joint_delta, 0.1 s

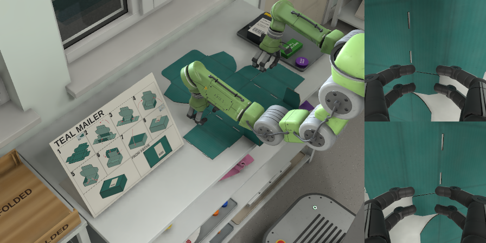R joints 4 2 61 30 54 -116 -54, 555 -160 49, -1 27 -96, -1 96 27, 33, tips 18 -25 131, 18 24 130, -18 24 131, -18 -24 131. L joints 6 10 33 59 63 -131 -45, 554 181 49, -1 -27 -96, 0 96 -27, 33, tips 18 25 131, 18 -24 131, -18 -25 131, -18 24 131. Torso joints 710. Base. Camera -204 1071 1370, 46 -46 -76, -71 -70 0

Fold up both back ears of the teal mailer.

R510652356441456577436499t500500500i500500500m500500500r500500500 L509628396413426608407499t500500501i500500500m500500500r500500500 B500500500
